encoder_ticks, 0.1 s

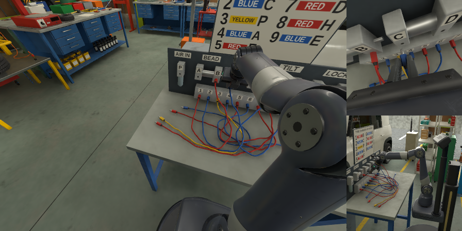R joints -10 21 74 -9 51 14, 616 68 173, 58 -2 -82, -3 -100 1, 16. Torso joints 325. Base. Camera 17 177 531, 66 20 -73, 29 -96 0
1939,2283,2887,1951,2631,2212,16,325,0,0,2048

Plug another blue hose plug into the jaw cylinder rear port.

1946,2287,2881,1959,2632,2196,0,325,0,0,2048
